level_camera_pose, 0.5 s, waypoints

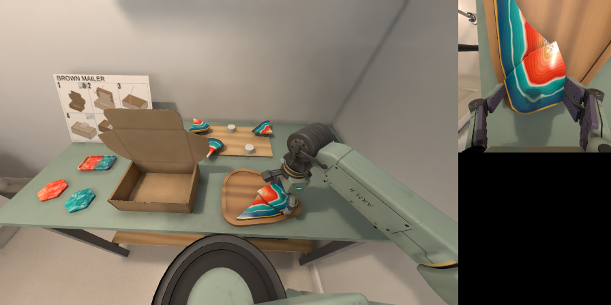R 174 472 245, 0 100 0, -11 0 99, 94. Base. Camera 515, 0 73 68, 100 0 0
R544618311500600500489500599094 B500500500

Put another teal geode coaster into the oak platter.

R544620312501600501489499599086
